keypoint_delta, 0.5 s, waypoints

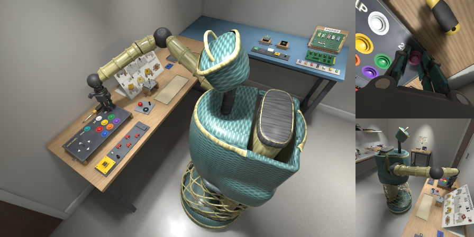R -528 911 830, 0 100 -1, 6 1 100, 30. Base. Camera 980, -4 79 61, 100 5 0

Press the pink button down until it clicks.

R500490500501500531498499471
